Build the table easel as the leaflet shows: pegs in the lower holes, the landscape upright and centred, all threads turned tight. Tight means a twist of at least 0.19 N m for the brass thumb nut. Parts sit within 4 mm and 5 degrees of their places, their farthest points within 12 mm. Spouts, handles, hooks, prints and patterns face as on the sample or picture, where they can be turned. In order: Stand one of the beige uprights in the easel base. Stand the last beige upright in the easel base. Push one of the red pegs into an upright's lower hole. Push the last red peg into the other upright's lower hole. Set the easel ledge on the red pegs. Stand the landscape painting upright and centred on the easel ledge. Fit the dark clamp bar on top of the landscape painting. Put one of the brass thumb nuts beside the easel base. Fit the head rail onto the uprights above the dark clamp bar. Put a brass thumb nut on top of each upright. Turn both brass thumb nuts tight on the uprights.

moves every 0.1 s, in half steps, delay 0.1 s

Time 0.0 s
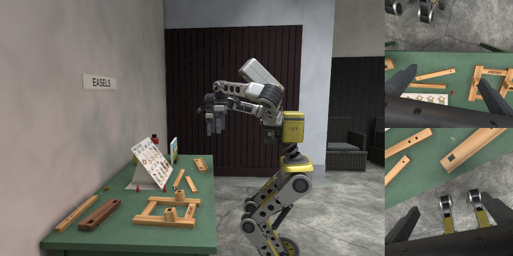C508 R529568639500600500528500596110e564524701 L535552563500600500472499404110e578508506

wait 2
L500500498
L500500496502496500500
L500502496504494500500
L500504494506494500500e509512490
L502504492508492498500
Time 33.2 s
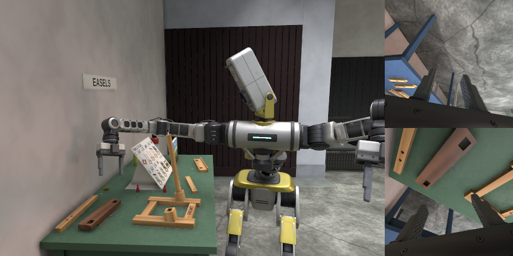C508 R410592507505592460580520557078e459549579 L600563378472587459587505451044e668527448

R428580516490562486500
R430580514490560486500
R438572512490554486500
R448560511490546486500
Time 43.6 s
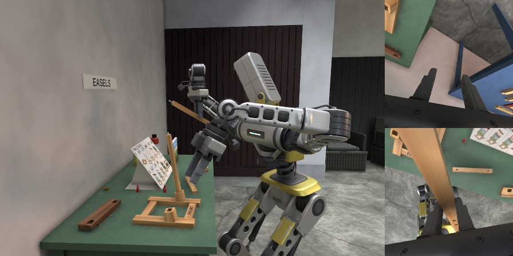C508 R507533552500600500456500590023e506506618 L497563421451587491527505404044e595527423

E571504
E603506
E627507
E640508
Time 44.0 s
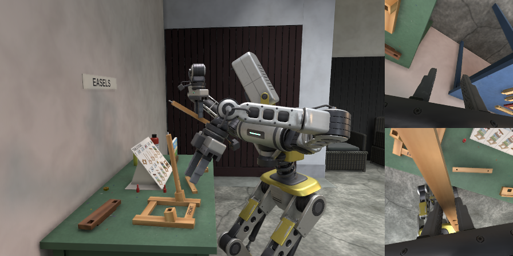C508 R507533552500600500456500590023e506506618 L497563421451587491527505404044e595527423

E640507
E628507
E603505
E568504
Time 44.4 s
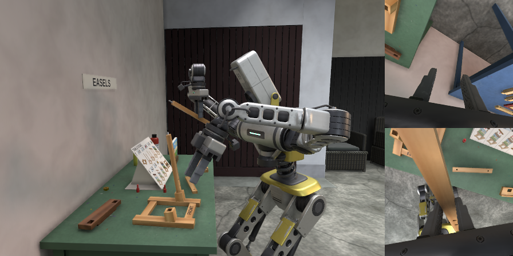C508 R507533552500600500456500590023e506506618 L497563421451587491527505404044e595527423

hold
hold
hold
hold
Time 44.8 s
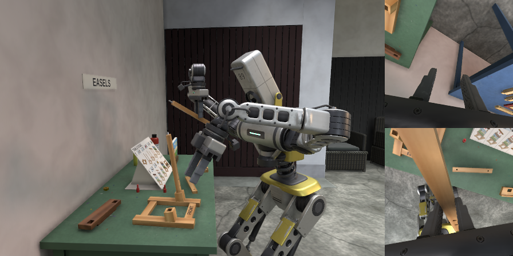C508 R507533552500600500456500590023e506506618 L497563421451587491527505404044e595527423

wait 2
R499500497
R496504492499500502500
R491510482498502506500
R481522464497504514500
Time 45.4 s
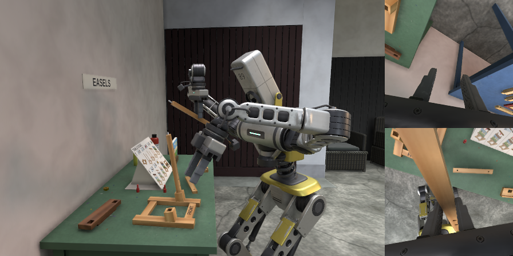C508 R506534550498600500456500590023e506506617 L497563421451587491527505404044e595527423

R472532446495506520500
R464540433493508525500
R458546424492510529500
R454550419493512532500e495488441
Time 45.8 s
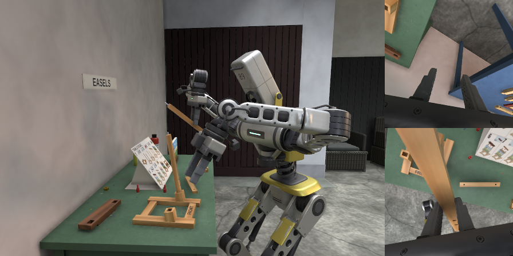C508 R499543536480598496462496593023e504505608 L497563421451587491527505404044e595527423

R452550418495514532500e498486432
R453548420495518532500e498490425
R453548422493520532500e498494419
R451548422493522532500e503498412
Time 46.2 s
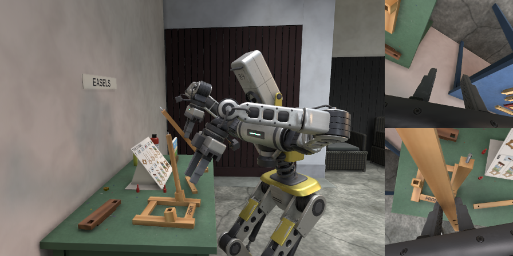C508 R489554519458591498476491597023e503503592 L497563421451587491527505404044e595527423

R451546422495524532500
R455546421493524532500
R455546421493524532500
R457546422492522529500
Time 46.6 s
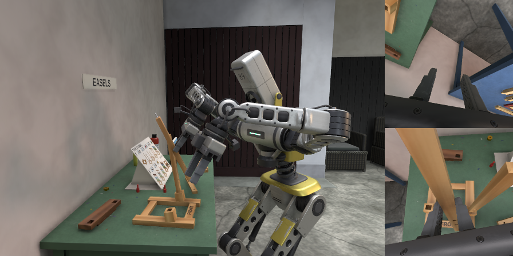C508 R478564501438578504496492600023e505506569 L497563421451587490527505404044e595527423

R459544422491520526500
R465538429490518524500e524540413
R474532440491514520500e525538428
R483522458493508514500e519530452
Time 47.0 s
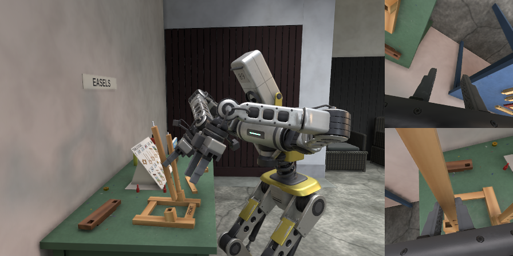C508 R471573486426567508510499599023e510515550 L497563421451587491527505404044e595527423

R488512475497504509500
R493504489499502504500
hold
hold
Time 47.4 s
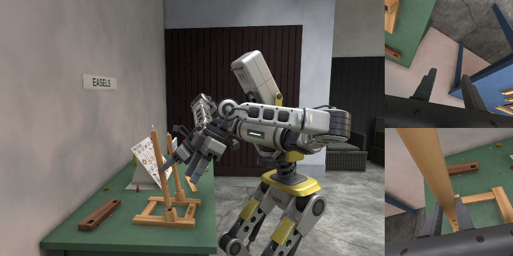C508 R470575483424564509512501599023e511518547 L497563421451587491527505404044e595527423

R499502502
R502504501
R502510501500502500500
R502514501e492514499
R502516501e487518502
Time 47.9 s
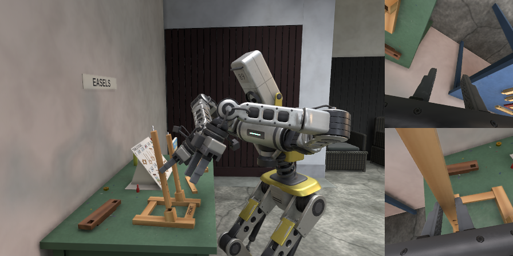C508 R470577483424564509513501599023e510519546 L497563421451587491527505404044e595527423

R504518501e489516501
R504520501
R504520499
R504528499
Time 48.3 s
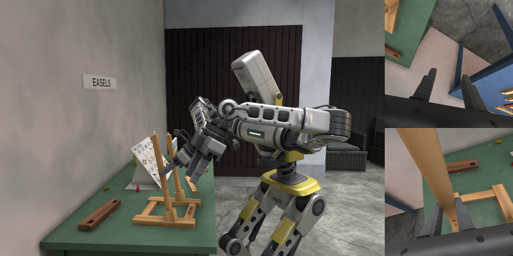C508 R470579483423564509513501599023e509522546 L497563421451587491527505404044e595527423

R504538499
R506546500
R507554498
R508560496
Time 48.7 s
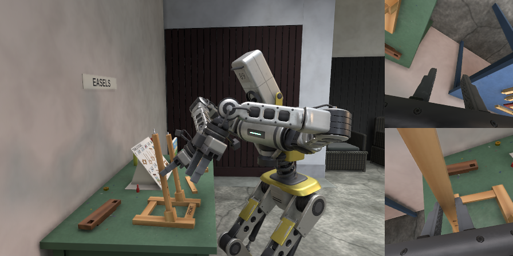C508 R471580483421561510514502599023e509522545 L498563422451586490527505404044e595527423

R507556498
R507552498
R507548498
hold
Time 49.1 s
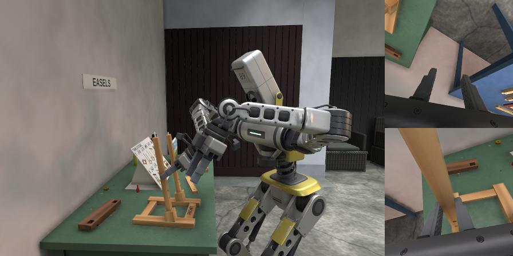C508 R471582483421561510514502599023e509524545 L498563422451586490527505404044e595527423

hold
R507546498
R507550498e490524499
R507556498501500492500e487536495
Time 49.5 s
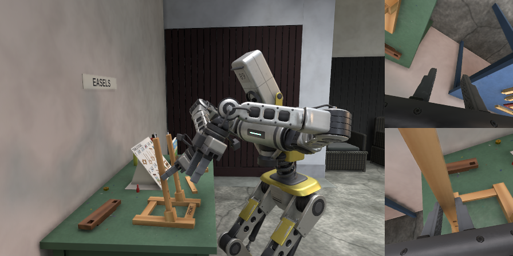C508 R471583483421561510514502599023e509525545 L498563422451586490527505404044e595527423

R509560499e487538494
R510562497502500494500
R510562497
R509558499502500494500
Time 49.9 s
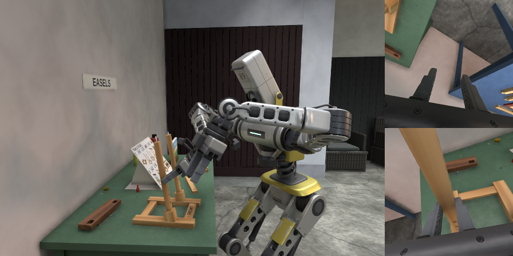C508 R472587483420559511515502599023e508529543 L498562422451586490527505404044e595527423

R507556498e492530497
Re489530501
hold
hold
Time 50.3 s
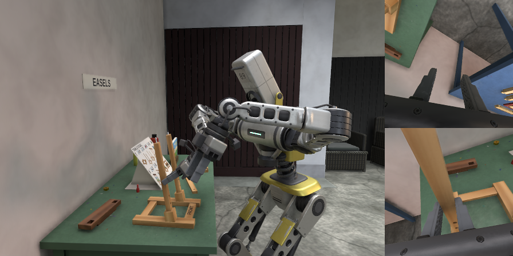C508 R472587483418556512516502599023e508530543 L498562422451586490527505404044e595527423

R509552499500498487500
R507546498
R504536499499498489500
R504526499501500492500
R502516501502500494500
R500508500501500496500
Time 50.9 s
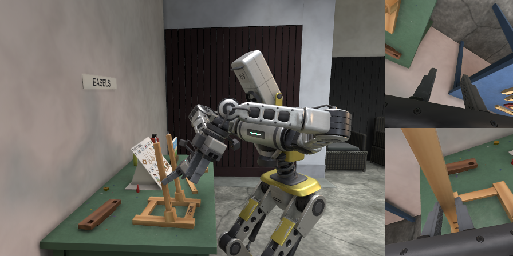C508 R472587483418556512516502599023e508530543 L497563421451587490527505404044e595527423

R500506500
R500504500501502498521
hold
R504498499501500498500
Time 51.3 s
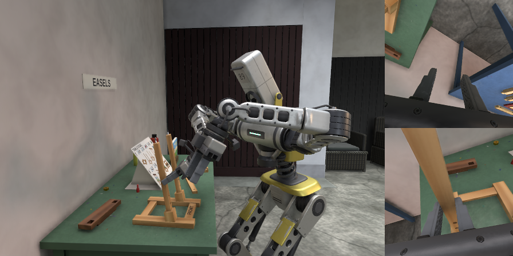C508 R472587483419557513517501599044e508530543 L497563421451587491527505404044e595527423

R518486498
R530472500
R534454505499502497500
R530436517497504497500
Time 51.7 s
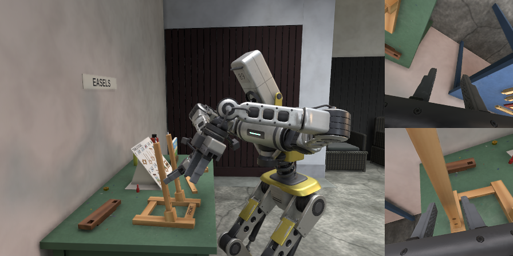C508 R476583483419557513517501599044e509526543 L497563421451587491527505404044e595527423

R515422531493504495500e495444539
R500414542492506493500e490440554
R487410550491508490500e487446563
R482412553491508490488
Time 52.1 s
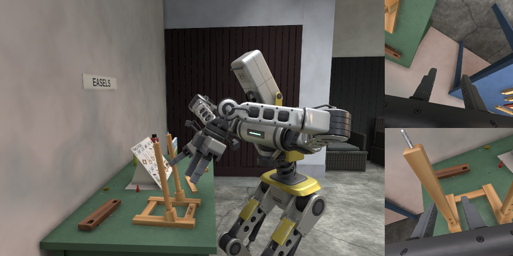C508 R478565490422562513520506598044e507514554 L497563421451587491527505404044e595527423

R477412555489508490500
R474414557489510490500
R469420559487512487500
R464426562486514487500e494476566
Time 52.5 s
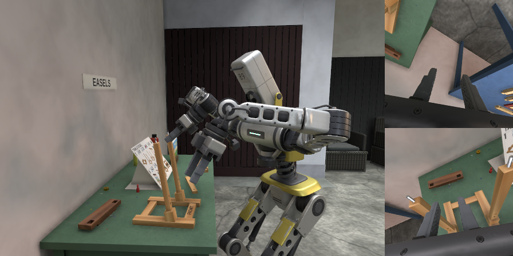C508 R473546503428569512528512595032e504507570 L497563421451587491527505404044e595527423

R458438568484518484500e493482563
R452452572484520484500e488494559
R445474574485524482500e484506554
R440496575486528480500e482514547
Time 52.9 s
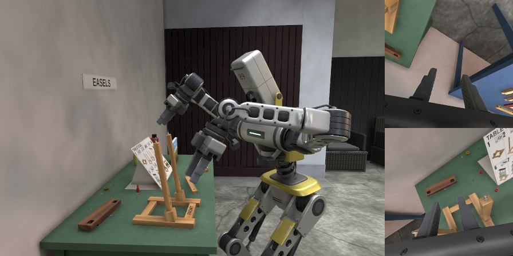C508 R463533518439578512542519589032e502505583 L497563421451587491527505404044e595527423

R439526572489530482500e478524539
R442548569493532485500e476530534
R447568562496532486500e476536528
R453580556498530487500e476540521
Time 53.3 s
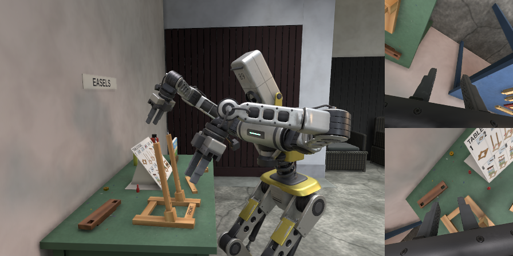C508 R451540533454587518564518575032e497511590 L497563421451587491527505404044e595527423

R458588547499528489500e478542516
R464592543501526492500e478540509
R467596539505526493500
R468598538505524493500
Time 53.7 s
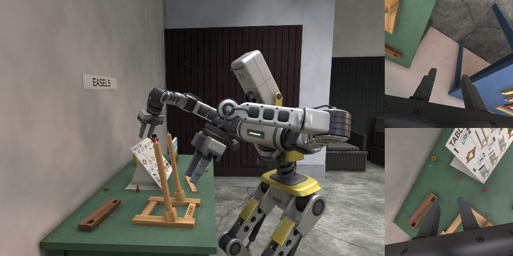C508 R442560544466590527579512560032e492521593 L497563421451587491527505404044e595527423

R471600534505524493500
R474600531506522496500
R477602530508522496500e486544485
R478602528508522496500
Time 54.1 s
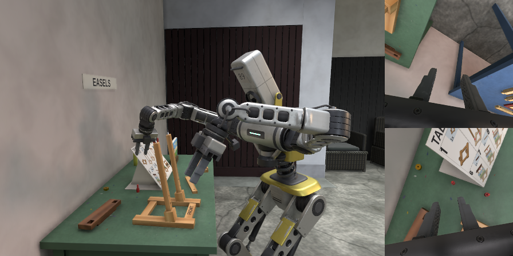C508 R436582551476590536589506545032e488532591 L497563421451587491527505404044e595527423

R480602527508520496500
R481602525508520496500
R482590521509518499500
R485576518506514500500
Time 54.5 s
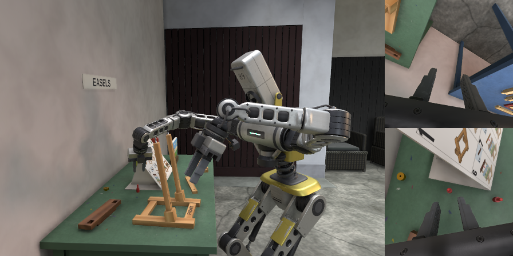C508 R431604557485588545595501530032e486544585 L497563421451587491527505404044e595527423

R491554514504510499500
R495534509
R497514503502502501500
R499504502
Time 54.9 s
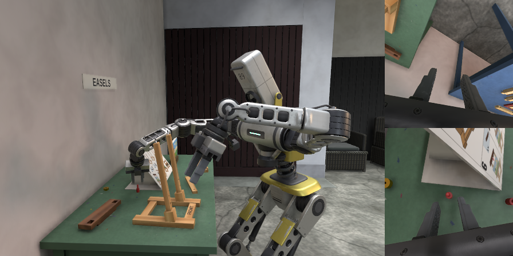C508 R429615560488587549597500524032e486550582 L497563421451587491527505404044e595527423

hold
hold
R499504502 L497500509502504501494
R498510506 L490500524503508503500
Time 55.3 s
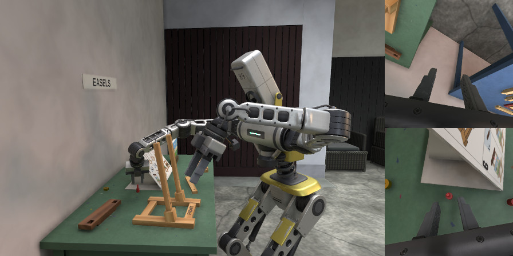C508 R429615560488586549597500523032e486550582 L497563421451587491527505404043e595527423

R496520511 L481500544506514506500
R495528515e501508504 L474498563511518510500
R494530517e501508504 L473498579514524515500
R497528516 L471498590514528520500
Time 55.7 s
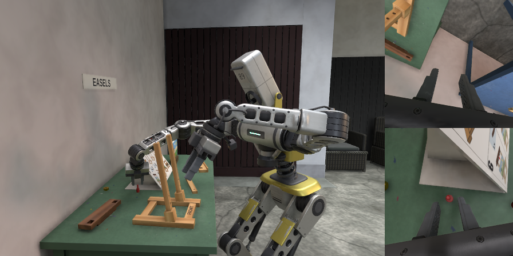C508 R429620563488586549597500523032e486552582 L492563433445584502515513402038e593529423

R499520510 L477498591516528520500e495516496
R498510506498500499468 L484496590516528522500e499514496
L491496586515526524500e505520493
L495496583517526525500e507526492
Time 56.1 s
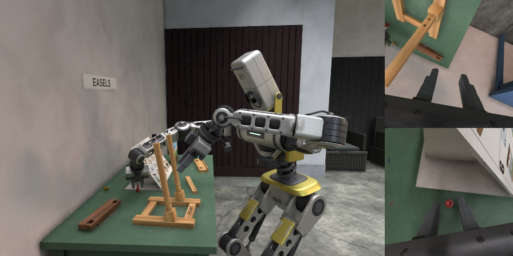C508 R428624565489587548597500523011e486554583 L488562453435573524491524403038e593532422

L500496580517524525500
L507496579514524526500
L512494576514524528500
L515494573514524528500
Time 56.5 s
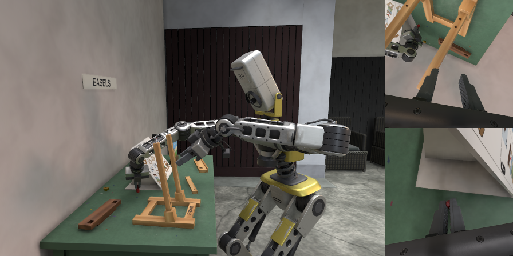C508 R428624565489587548597500523006e486554583 L489561470429555544468530410038e595539420

R500494500 L520496570511524529500
R501484498 L523496569511522529500
R502468494497498497500 L525494568511524529500
R501454490494498494500 L530494567511524529500
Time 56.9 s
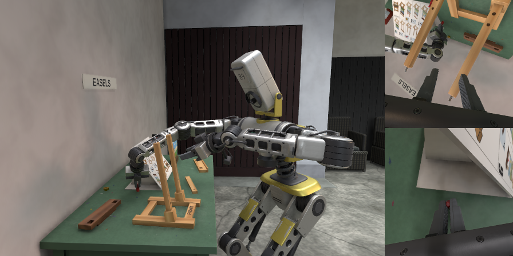C508 R428621564489587548597500524006e486552584 L493560486429535561446528420038e596547419

R505438485487496489500 L530496565510524531500
R512428479480494485500 L531496564510524531500
R521422476474492483500 L533496562509526530500e490572509
R532420475470490481500 L534496560509526530500
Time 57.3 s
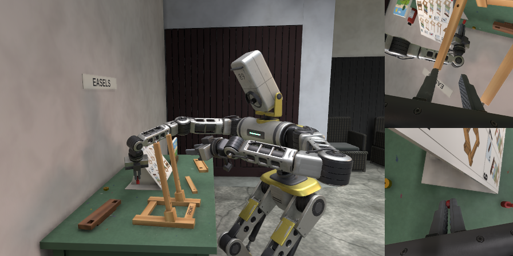C508 R431605560496594534596493529006e486544589 L501559502437512577425518436038e595562420

R543420479466488482500e507456560 L530496553507522528500
R553422482465486486500 L525498543505518523500
R562422485464484488500 L517498529503514516500
R570422486463484489500 L509500518503508510500
